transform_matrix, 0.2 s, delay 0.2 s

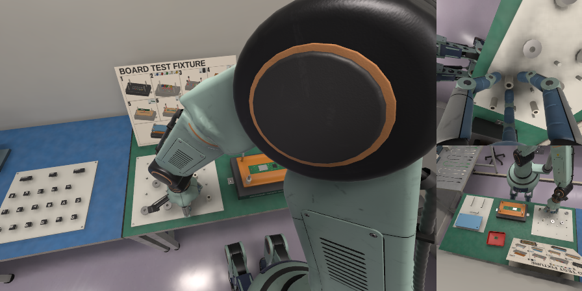R 261 263 28, 0 -1 -100, 100 0 0, 33, tips 0 -25 147, 21 12 147, -21 12 147. Base. Head -10 56. Camera 51 198 643, 55 -10 -83, -17 -98 0
matrix: -0.002 1.000 -0.004 0.261 1.000 0.002 -0.007 0.263 -0.007 -0.004 -1.000 0.028; gripper: 0.033; thumb: 0.000 -0.025 0.147; index: 0.021 0.012 0.147; middle: -0.021 0.012 0.147
base: 0.000 0.000 0.000
head: -0.175 0.976

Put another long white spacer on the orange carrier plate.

matrix: -0.002 1.000 -0.002 0.261 1.000 0.002 -0.006 0.262 -0.006 -0.002 -1.000 0.024; gripper: 0.029; thumb: 0.000 -0.019 0.147; index: 0.017 0.009 0.147; middle: -0.016 0.009 0.147
